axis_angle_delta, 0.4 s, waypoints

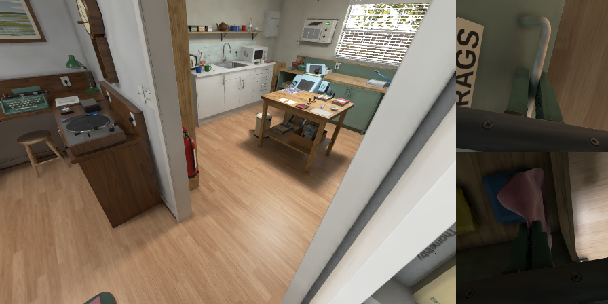R 486 23 347, 0 0 -100, 1 -100 0, 3. L 302 167 184, 67 -34 -66, -71 -1 -71, 10. Base. Camera -3143 -1540 1604, 56 61 -57, 75 -66 3

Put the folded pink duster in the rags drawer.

right position: 0.0 -1.2 -2.5; rotation: -0.35 -0.92 0.20 0.1; gripper: 0.0
left position: -0.7 -0.3 0.3; rotation: -0.84 0.48 -0.23 0.5; gripper: 0.0
